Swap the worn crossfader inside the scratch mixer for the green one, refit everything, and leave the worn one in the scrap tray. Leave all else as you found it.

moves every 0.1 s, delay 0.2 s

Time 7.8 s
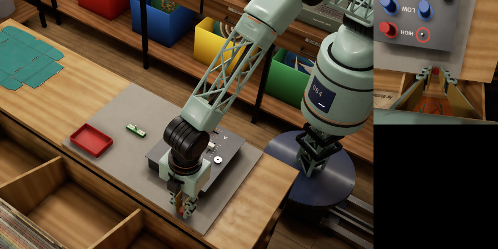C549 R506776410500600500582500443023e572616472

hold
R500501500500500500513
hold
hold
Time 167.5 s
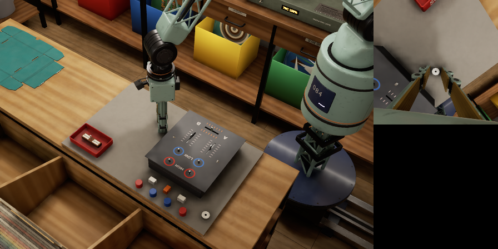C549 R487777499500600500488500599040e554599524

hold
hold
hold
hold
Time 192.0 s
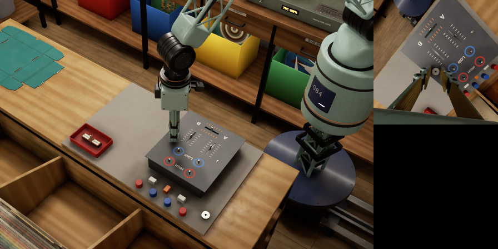C549 R498762475500600500521500402033e568590512

R500500500500459500500
R500500500500459500500
R500500500500460500500
R500500500500460500500
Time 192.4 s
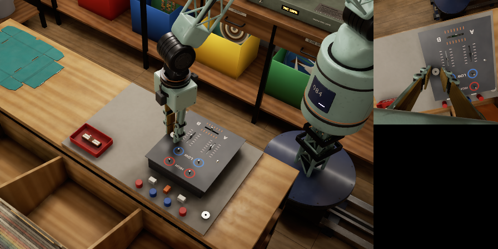C549 R498762475500600500574500433033e568590512

R500500500500459500500
R500500500500459500500
R500500500500460500500
R500500500500460500500
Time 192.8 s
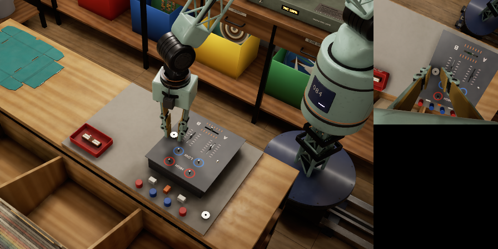C549 R498762475500600500599500488033e568590512

R499500500500459500500
R500500500500459500500
R500500500500460500500
R500500500500460500500
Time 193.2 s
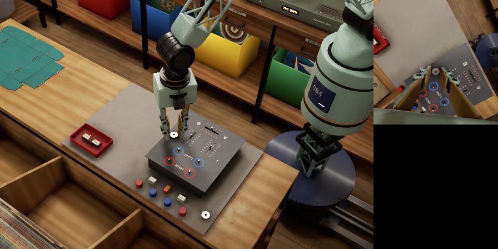C549 R498762475500600500591500541033e568590512

R500500500500459500500
R500500500500459500500
R500500500500460500500
R500500500500460500500
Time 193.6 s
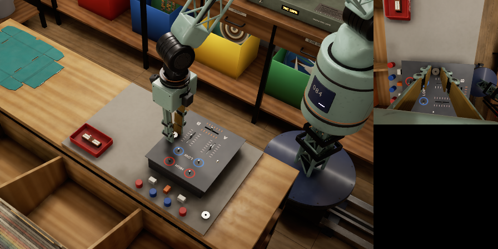C549 R498762475500600500544500590033e568590512

R500500500500459500500
R500500500500459500500
R500500500500470500467
R500500500500501500500
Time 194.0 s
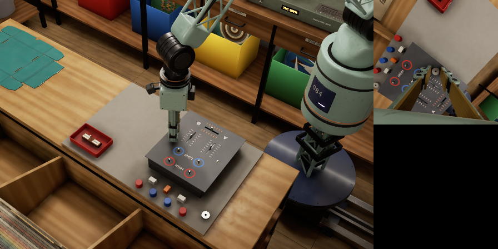C549 R498762475500600500492500600033e568590512

R500500500500528500500
R500500500500540500500
R500500500500542500500
R500500500500541500500
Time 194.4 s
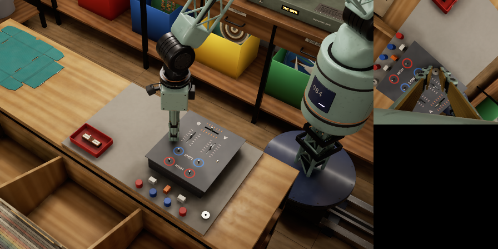C549 R498762475500600500517500599025e568590512

R500500500500541500500
R500500500500541500500
R500500500500541500500
R500500500500540500500
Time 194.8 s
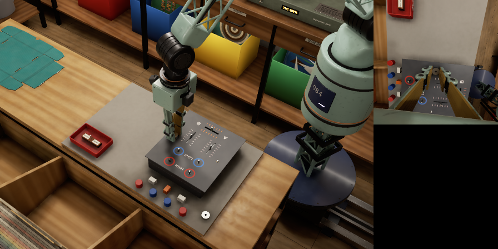C549 R498762475500600500572500570025e568590512

R500500500500540500500
R500500500500541500500
R500500500500541500500
R500500500500540500500
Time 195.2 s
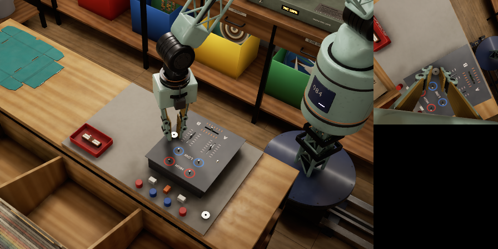C549 R498762475500600500600500508025e568590512

R500500500500540500500
R500500500500541500500
R500500500500541500500
R500500500500541500500
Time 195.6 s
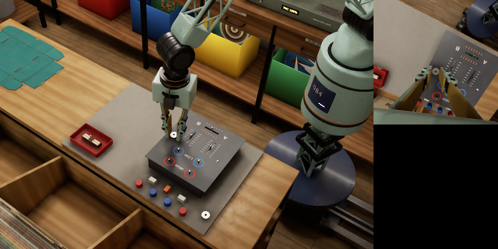C549 R498762475500600500590500456025e568590512

R500500500501540500500
R500500500501540500500
R500500500500541500500
R500500500500541501500
